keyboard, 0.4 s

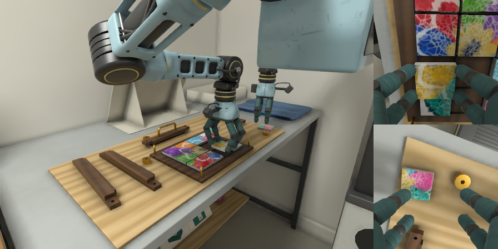R 292 265 815, 0 100 0, -42 0 -91, 58, tips 19 -37 131, 19 37 131, -19 37 131, -19 -37 131. L 107 282 615, 0 100 0, -73 0 69, 44, tips 19 30 130, 19 -31 131, -19 -31 131, -19 30 131. Base. Camera 332, 0 34 94, 100 1 0

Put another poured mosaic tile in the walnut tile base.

R> d19 f1 w15 e7 x1 L> x15
